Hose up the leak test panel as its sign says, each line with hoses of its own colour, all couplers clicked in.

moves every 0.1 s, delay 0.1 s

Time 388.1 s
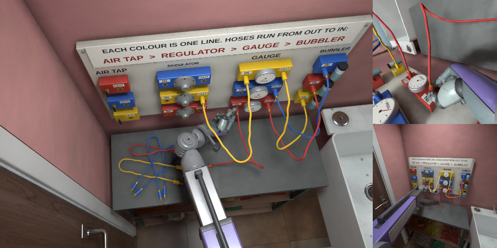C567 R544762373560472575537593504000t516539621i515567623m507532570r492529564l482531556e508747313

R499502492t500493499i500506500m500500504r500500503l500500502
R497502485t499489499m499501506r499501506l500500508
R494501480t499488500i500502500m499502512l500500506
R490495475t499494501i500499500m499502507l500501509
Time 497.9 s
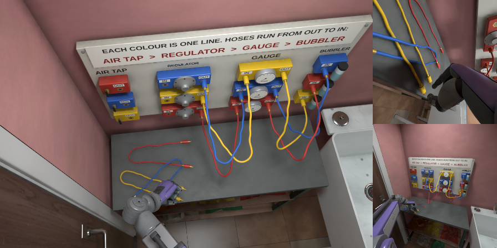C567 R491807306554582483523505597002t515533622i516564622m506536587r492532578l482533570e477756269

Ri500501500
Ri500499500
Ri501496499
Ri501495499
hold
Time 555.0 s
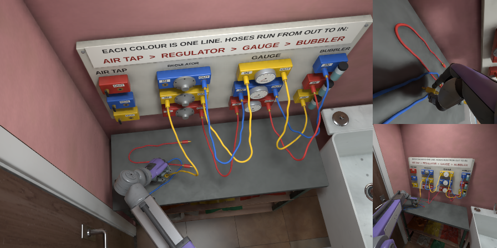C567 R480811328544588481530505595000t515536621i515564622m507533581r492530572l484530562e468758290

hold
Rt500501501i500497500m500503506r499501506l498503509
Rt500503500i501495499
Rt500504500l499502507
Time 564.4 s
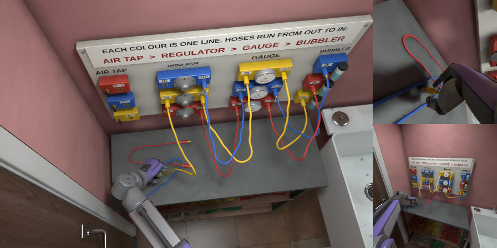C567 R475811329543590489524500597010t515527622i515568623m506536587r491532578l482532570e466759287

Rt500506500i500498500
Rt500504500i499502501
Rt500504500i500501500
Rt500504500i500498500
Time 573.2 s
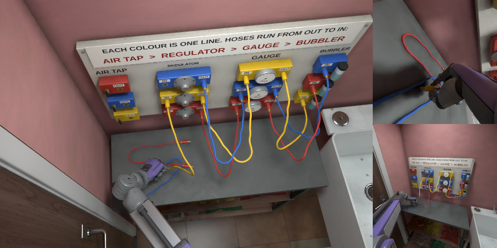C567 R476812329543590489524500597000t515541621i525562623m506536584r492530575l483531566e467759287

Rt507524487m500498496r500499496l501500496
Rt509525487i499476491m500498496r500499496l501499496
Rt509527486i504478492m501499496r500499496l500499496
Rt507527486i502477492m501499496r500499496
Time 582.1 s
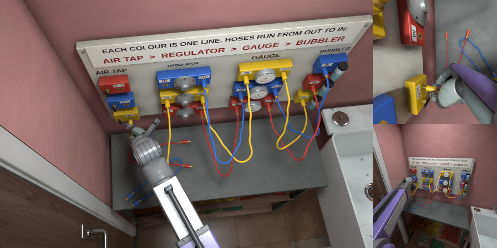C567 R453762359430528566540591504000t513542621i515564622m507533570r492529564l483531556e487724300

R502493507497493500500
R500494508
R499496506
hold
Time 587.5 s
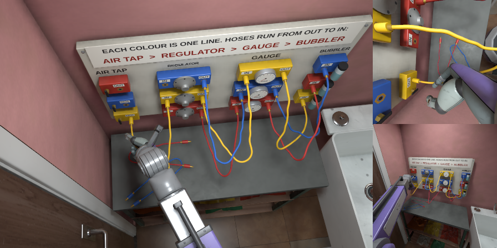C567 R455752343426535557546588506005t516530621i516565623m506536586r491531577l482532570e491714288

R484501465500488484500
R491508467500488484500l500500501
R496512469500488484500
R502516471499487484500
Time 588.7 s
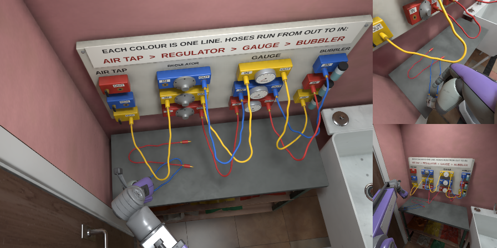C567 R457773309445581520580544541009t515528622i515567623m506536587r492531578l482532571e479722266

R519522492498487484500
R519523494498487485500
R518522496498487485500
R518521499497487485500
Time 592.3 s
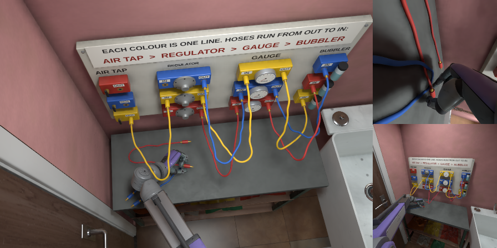C567 R500817340571570490513500599009t515528622i515567623m506536587r492531578l482532571e476771296

hold
Rt500505500
Rt500506500i500499500
Rt500506500
Rt500505500i500499500
Rt500504500i500498500
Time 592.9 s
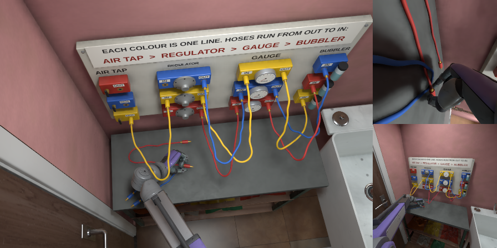C567 R500817340571570490513500599004t515533622i515567623m506536587r492531578l482532571e476771296

Rt500504500
Rt500505500i500498500
Rt500505500i500496500
Rt500501499i500499500
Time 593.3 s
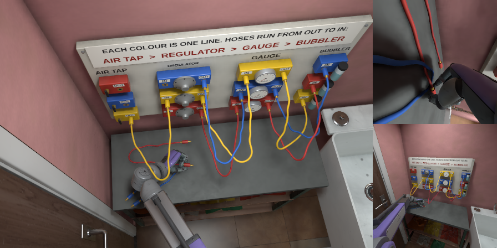C567 R500817340571570490513500599000t515537623i515565623m506536587r492531578l482532571e476771296

Rt501510495i501489498m500499498r500500498l501500499
Rt503521489i503479494m500498496r500499496l502499496
Rt504528485i505472490m500498496
Rt504527486m500498496r500499496l502499496
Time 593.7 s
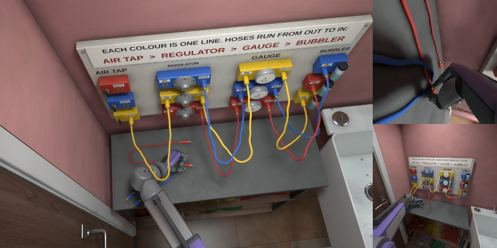C567 R500817340571570490513500599000t515539622i516563622m506536585r492531577l482532569e476771296

Ri505472490m500498496r500499496l502499496
Ri505473490m500498496r500499496l501499496
Rt502520491i503481494m500499496r500499496l501499496
Rt502512495i502488497m501499496r500499496l501500496
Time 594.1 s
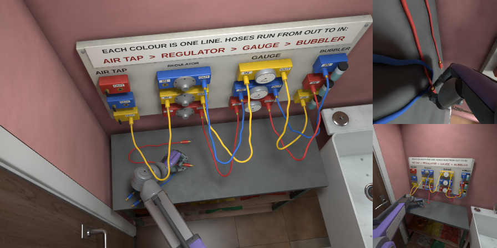C567 R500817340571570490513500599000t515539621i516562622m506534582r492530573l484530563e476771296

R501498499m501499496r500499496
R504491497501500496500t501512495m500499496r500499496
R507482495503501491500m500499496r500499496l500500498
R511473490504501486500m500499496r500500496
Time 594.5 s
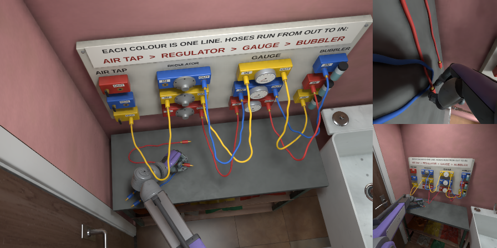C567 R500816339572569491513500599000t515539621i516563622m507533577r492528569l484530559e476771296

R514469486504502483500m500499496l500501499
R517469479504502483500t502515494i502484496m500499496r500500497
R520470474505502483500t502518493i503481495m500500497r500500497l500501500
R521472471504502483500t503520491i504478493m500500497
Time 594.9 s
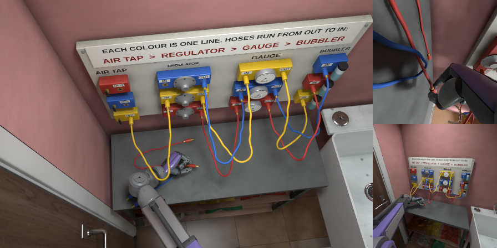C567 R505804334585553492514491599000t515539621i516563622m507532572r492528566l483531557e475769290

R521473470503501484500t503524488i504477492
R519473469503501485500t504527487i504475491
R519472469502501485500t504528486i503473490
R516470471501502484500
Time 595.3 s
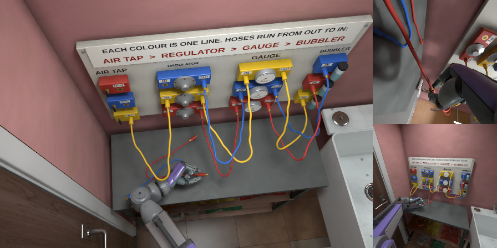C567 R513792322594533494513483598000t514539622i516562622m507532570r492528564l483531556e479768278

R514467472500502484500t505527486
R510464475499501485500
R508462479498500487500
R506459483496500489500
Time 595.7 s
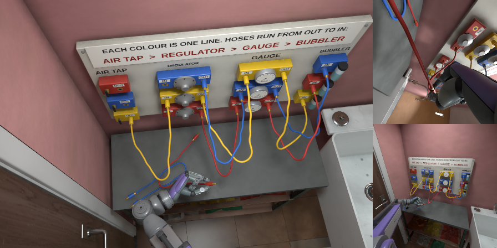C567 R519778310599513492510480598000t514539622i516562622m507532570r492528564l483531556e482765268

R504457486494500492500
R503455491491500495500
R502455495489499498500
R500456501489498500500
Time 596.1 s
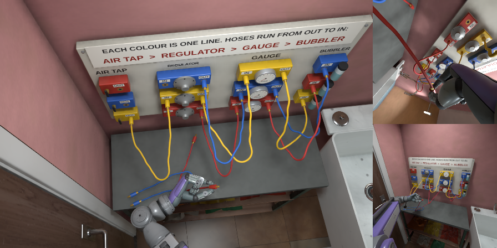C567 R520761305600501492508488599000t514539622i516562622m507532570r492528564l483531556e484753262

R499459505489497501500
R498465507491497501500
R498473507493497500500
R499485504
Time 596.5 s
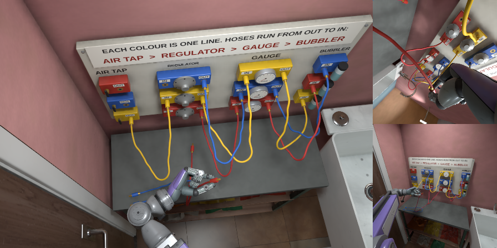C567 R519744306600501496504503600000t514539622i516562622m507532570r492528564l483531556e485737262

hold
R501499500
hold
hold
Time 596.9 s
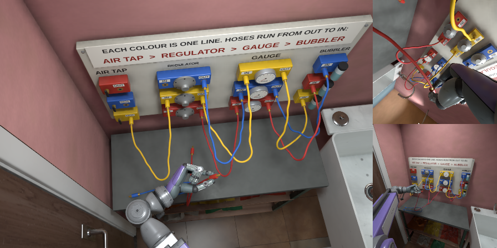C567 R519741307600501497503506600000t515539622i516562622m507532570r492528564l483531556e485733262

hold
R499489504499497499500
R496478509498494499500
R493469513498492498500
R492465515498491498500
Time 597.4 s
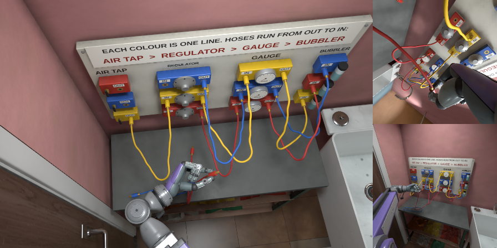C567 R518736309600500501499508600000t515539622i516562622m507532570r492528564l483531556e484730262

R491464516498490498500
R490463517497489498500
R489464517497489497500
R488465518498490497500
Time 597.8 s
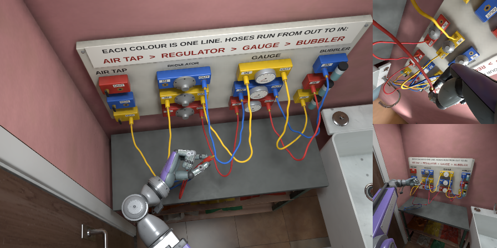C567 R513722316599498514486511598000t515539622i516562622m507532570r492528564l483531556e484719263

R488465517498490497500
R487465516497489497500
R487464513497488497500
R488465510497489498500
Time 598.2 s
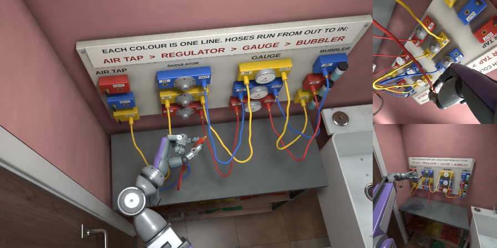C567 R508708324596495529473516595000t515539622i516562622m507532570r492528564l483531556e483707265

R490468506498490498500
R492474503498492498500
R496485501499495498500
hold
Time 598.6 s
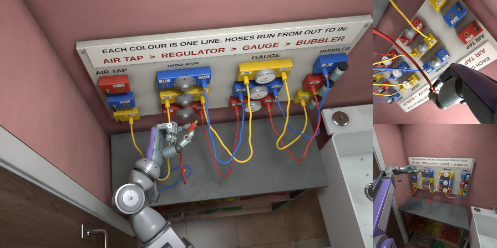C567 R503695328591494542460521589000t515539622i516562622m507532570r492528564l483531556e483696264

R502499500
Rt506526487
hold
hold
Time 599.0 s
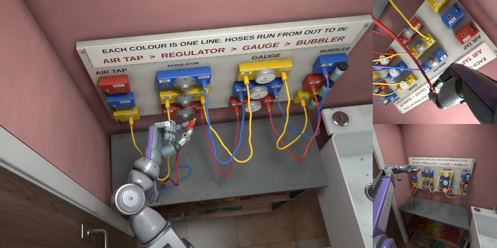C567 R502694328590493543459521589000t515539622i516562622m507532570r492528564l483531556e484695264

hold
R502500500
hold
hold
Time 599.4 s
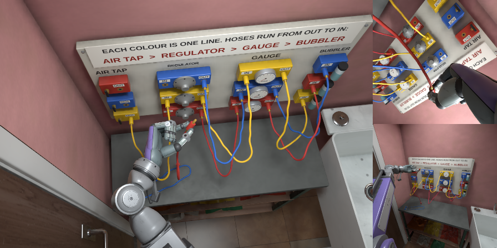C567 R502694328590493543459521589000t517539622i516562622m507532570r492528564l483531556e484696264

hold
Rt502526487
hold
hold
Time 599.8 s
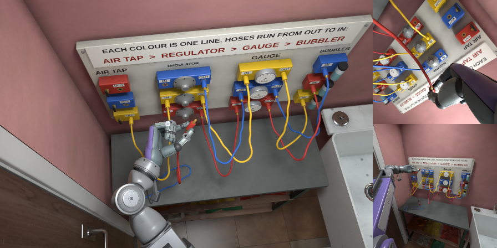C567 R502694328590493543459521589000t517539622i516562622m507532570r492528564l483531556e484696264

hold
hold
hold
hold
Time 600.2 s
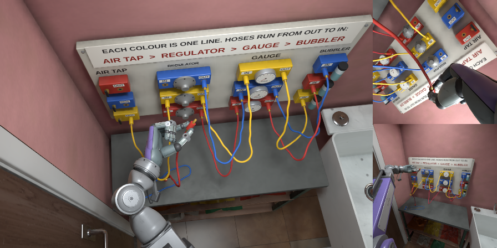C567 R502694328590493543459521589000t516539622i516562622m507532570r492528564l483531556e484696264

hold
hold
hold
hold
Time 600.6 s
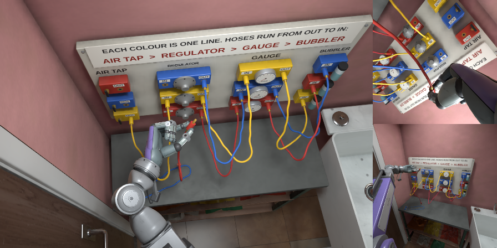C567 R502694328590493543459521589000t516539622i516562622m507532570r492528564l483531556e484696264

hold
hold
hold
hold
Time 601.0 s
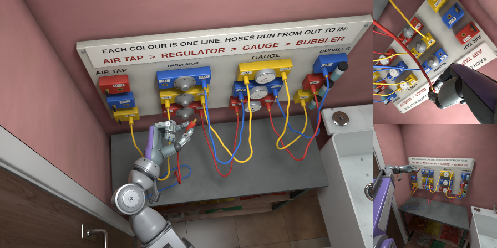C567 R502694328590493543459521589000t516539622i516562622m507532570r492528564l483531556e484696264

hold
hold
hold
Rt501526487
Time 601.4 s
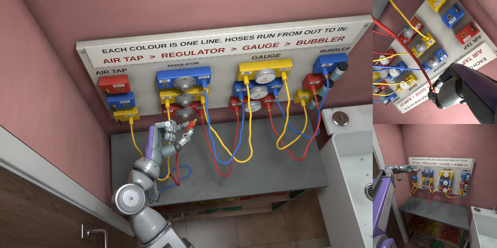C567 R502694328590493543459521589000t516539622i516562622m507532570r492528564l483531556e484696264

hold
hold
hold
hold
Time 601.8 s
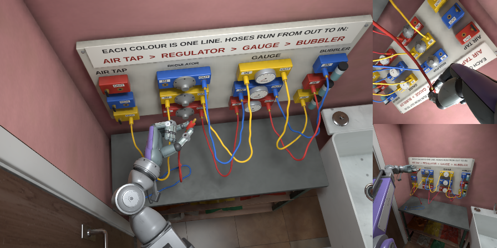C567 R502694328590493543459521589000t515539622i516562622m507532570r492528564l483531556e484696264

hold
hold
hold
hold
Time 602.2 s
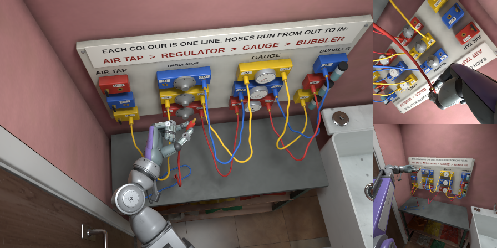C567 R502694328590493543459521589000t514539622i516562622m507532570r492528564l483531556e484696264

hold
hold
hold
hold
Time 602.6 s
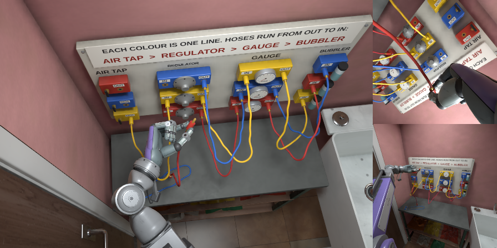C567 R502694328590493543459521589000t514539622i516562622m507532570r492528564l483531556e484696264

hold
hold
hold
hold
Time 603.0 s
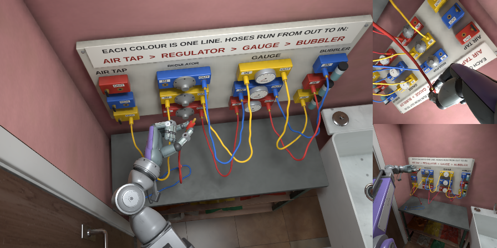C567 R502694328590493543459521589000t514539622i516562622m507532570r492528564l483531556e484696264

hold
Rt504526487
hold
hold
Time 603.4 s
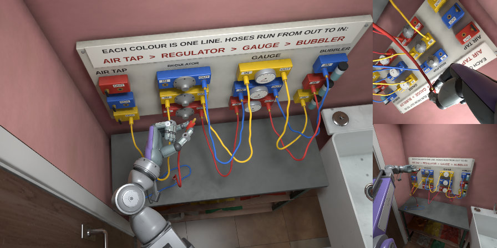C567 R502694328590493543459521589000t514539622i516562622m507532570r492528564l483531556e484696264

hold
hold
hold
hold
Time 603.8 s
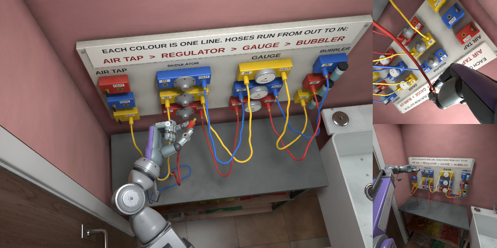C567 R502694328590493543459521589000t515539622i516562622m507532570r492528564l483531556e484696264

hold
hold
hold
hold
